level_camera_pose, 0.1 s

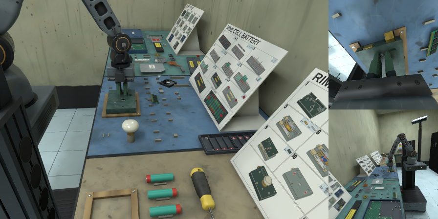R -147 383 774, 0 100 1, 100 0 3, 12. Base. Camera 1225, 2 51 86, 100 -4 0
R463596444500600501600500503012 B500500500

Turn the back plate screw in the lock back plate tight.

R463596444501600501600499503000
